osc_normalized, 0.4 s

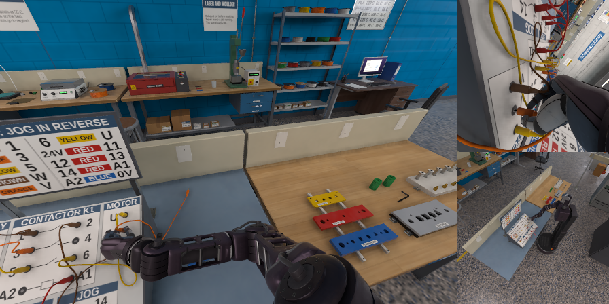R 536 -17 184, 93 -27 -26, 25 96 -9, 7, tips 13 25 104, 14 52 105, 5 36 59, -9 34 52, -18 33 47. Base. Head -43 35. Camera 115 -62 670, 60 -56 -58, -69 -73 0

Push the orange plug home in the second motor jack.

[-0.050, -0.010, 0.112, 0.127, 0.422, -0.047, 0.61, 0.001, -0.003, 0.001, -0.002, 0.007, -0.005, -0.001, 0.004, 0.007, 0.000, -0.001, 0.007, 0.002, -0.005, 0.009, 0.000, 0.000, 0.000, 0.000, 0.000]
